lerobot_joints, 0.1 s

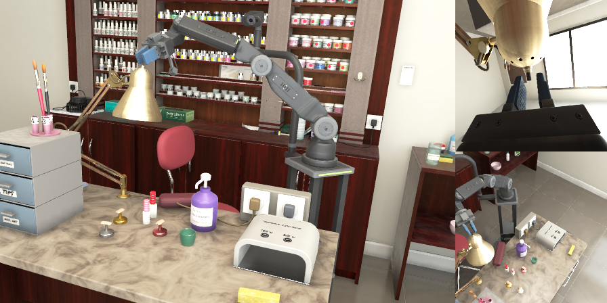R joints 29 45 27 53 71 -58, 617 -211 502, 78 44 -44, -48 88 1, 22. Camera 954 1119 572, -43 -86 -27, -90 44 6
{"j1.pos": 28.7, "j2.pos": 45.2, "j3.pos": 27.1, "j4.pos": 53.5, "j5.pos": 71.3, "j6.pos": -57.7, "grip.pos": 24}

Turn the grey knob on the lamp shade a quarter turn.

{"j1.pos": 28.6, "j2.pos": 45.2, "j3.pos": 27.1, "j4.pos": 53.4, "j5.pos": 71.2, "j6.pos": -57.6, "grip.pos": 17}
